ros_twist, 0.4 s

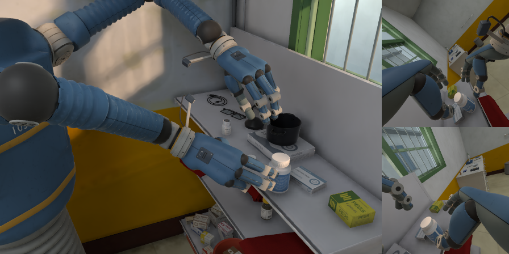R 784 243 117, 47 67 -57, 82 -58 0, 95, tips 26 14 198, 42 135 199, 11 135 200, -19 64 106. L 757 356 239, 43 0 -90, -71 62 -34, 76, tips 27 -24 198, 42 -126 200, 11 -126 200, -18 -65 106. Camera 968 -629 710, -36 81 -46, 92 40 -2

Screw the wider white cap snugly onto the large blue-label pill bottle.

right_twist: {linear: {x: -0.034, y: -0.045, z: 0.042}, angular: {x: 0.00, y: 0.00, z: 0.00}}
right_gripper: {position: 0.095}
right_thumb: {thumb_x: 0.000, thumb_y: 0.000, thumb_z: 0.000}
right_index: {index_x: 0.000, index_y: 0.000, index_z: 0.000}
right_middle: {middle_x: 0.000, middle_y: 0.000, middle_z: 0.000}
right_ring: {ring_x: 0.000, ring_y: 0.000, ring_z: 0.000}
left_twist: {linear: {x: -0.040, y: 0.012, z: 0.015}, angular: {x: -0.04, y: -0.19, z: 0.14}}
left_gripper: {position: 0.076}
left_thumb: {thumb_x: 0.000, thumb_y: 0.000, thumb_z: 0.000}
left_index: {index_x: 0.000, index_y: 0.000, index_z: 0.000}
left_middle: {middle_x: 0.000, middle_y: 0.000, middle_z: 0.000}
left_ring: {ring_x: 0.000, ring_y: 0.000, ring_z: 0.000}
